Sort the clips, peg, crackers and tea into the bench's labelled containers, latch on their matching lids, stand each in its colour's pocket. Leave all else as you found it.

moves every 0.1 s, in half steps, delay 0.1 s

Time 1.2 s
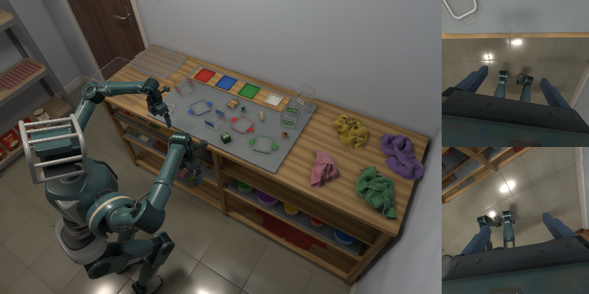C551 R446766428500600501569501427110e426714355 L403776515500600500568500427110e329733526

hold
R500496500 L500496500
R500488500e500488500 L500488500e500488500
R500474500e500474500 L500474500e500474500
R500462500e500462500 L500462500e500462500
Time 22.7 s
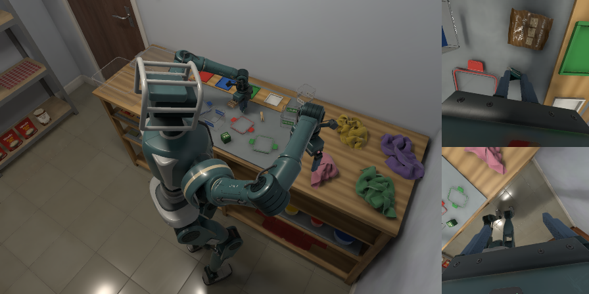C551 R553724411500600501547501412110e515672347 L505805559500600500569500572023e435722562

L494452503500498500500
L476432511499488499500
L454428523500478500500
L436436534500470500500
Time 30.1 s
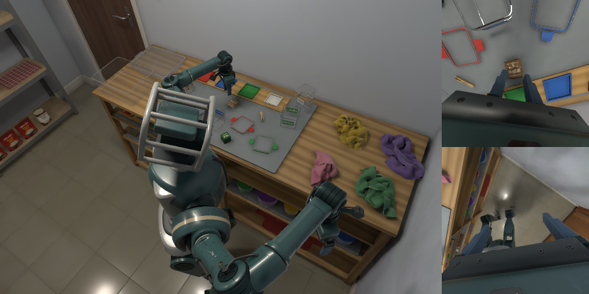C551 R551724339500600501515501401110e494673293 L487784570500600500461500592035e422734529

B500490486
hold
hold
hold
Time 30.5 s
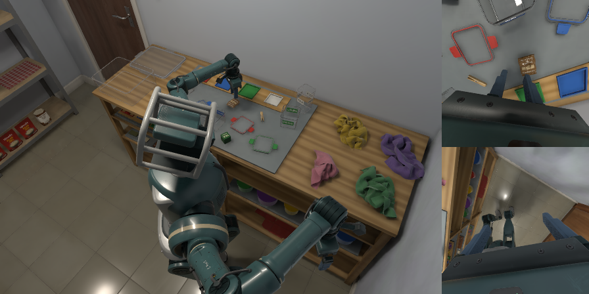C551 R549724332500600501511501401110e490673286 L493784565500600500464500593035e429734525

hold
hold
hold
hold
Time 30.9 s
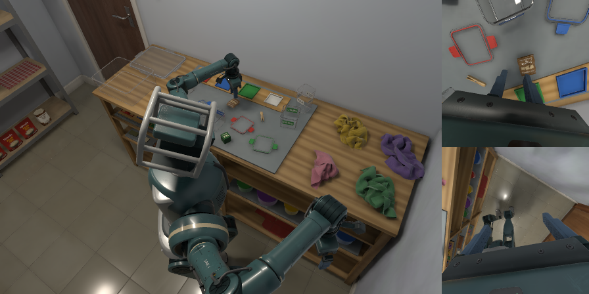C551 R549724332500600501512501401110e490673286 L493784565500600500464500593035e429734526

L506494497500508500500
L511490494500518500500
L517490491500526500500
L521494489500532500500
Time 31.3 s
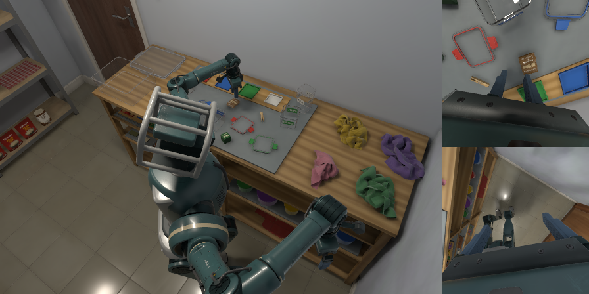C551 R549724332500600501512501401110e490673286 L495783564500600500472500596035e429733526

L525498488500536500500
L526502486500538500500
L526504486500540500500
L525504488501538499500
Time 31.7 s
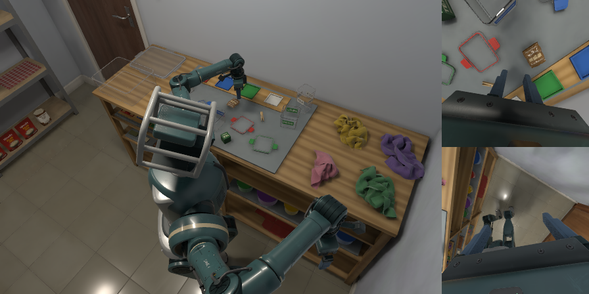C551 R549724332500600501512501401110e490673286 L500783561500600500498500600035e432731527

L525504488501538499500
L525504488500538500500
L525504488500538500500
L525506488500538500500
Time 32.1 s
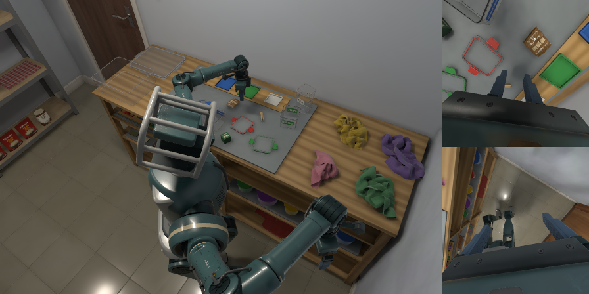C551 R549724332500600501512501401110e490673286 L505784558500600500526500596035e436729528

L523508486500538500500
L523508486500538500500
L525506488500538500500
L525506488500538500500
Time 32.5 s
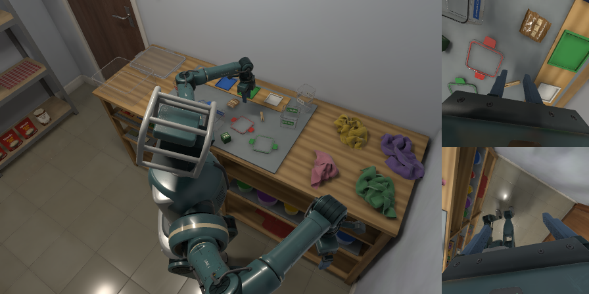C551 R549724332500600501512501401110e490673286 L510786555500600500552500585035e439728528

L525508488500538500500
L525508488500536500500
L525508488500536500500
L523510486500538500500
